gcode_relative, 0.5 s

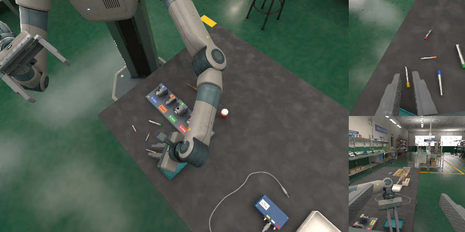R 573 -49 364, 65 76 -7, 75 -65 -14, 128. L 704 194 30, -22 -60 -77, -94 34 0, 22. Camera 891 339 793, -40 -7 -91, 1 100 -8

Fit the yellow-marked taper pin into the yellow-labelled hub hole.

T1 G91 G1 X0.0 Y-0.1 Z0.0
T2 G91 G1 X-0.5 Y0.2 Z-11.2 A-0.1 B0.0 C-0.5 S21.6
